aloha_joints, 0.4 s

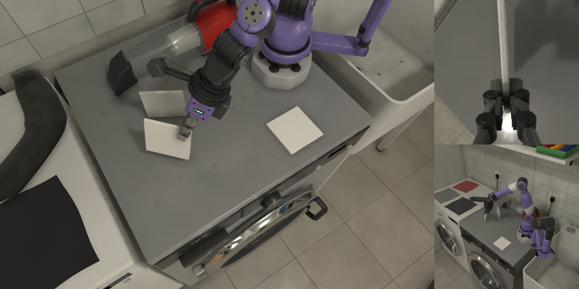R joints 14 9 120 22 30 -118, 299 -165 109, 22 -39 -90, -97 -3 -23, 5. Camera 573 -28 615, -45 -12 -88, -22 98 -2
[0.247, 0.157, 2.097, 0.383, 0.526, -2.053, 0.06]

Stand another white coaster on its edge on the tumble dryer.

[0.468, 0.341, 1.855, 0.314, 0.705, -2.516, 0.00]
